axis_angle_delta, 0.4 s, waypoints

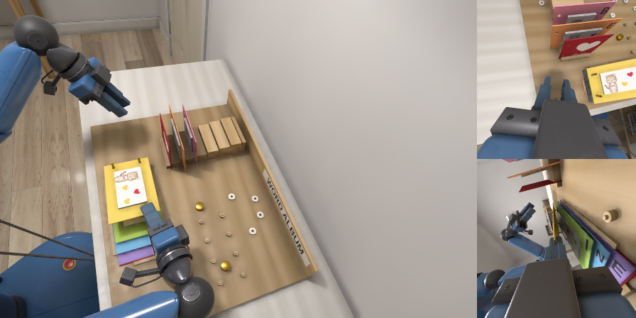R 425 2 74, -21 96 -20, 0 -21 -98, 1. L 415 282 124, 54 -20 -82, -34 -94 0, 24. Base. Camera 444 -284 692, 30 49 -82, 93 -34 14

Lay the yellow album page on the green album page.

right position: 0.0 0.0 -0.5; gripper: 0.0
left position: 0.0 0.0 0.0
base: 0.0 0.0 0.0
